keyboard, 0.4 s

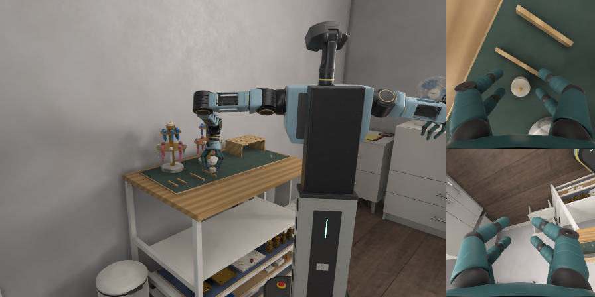R 1072 390 1585, -15 91 39, -93 0 -36, 34, tips 18 -25 131, 19 25 131, -19 25 131, -19 -25 131. L -63 553 1589, -9 97 -25, -94 0 33, 54, tips 19 35 131, 19 -35 131, -19 -35 131, -19 35 131. Base. Camera 606, 0 28 96, 100 0 0

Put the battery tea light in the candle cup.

R> x1 L> f8 s2
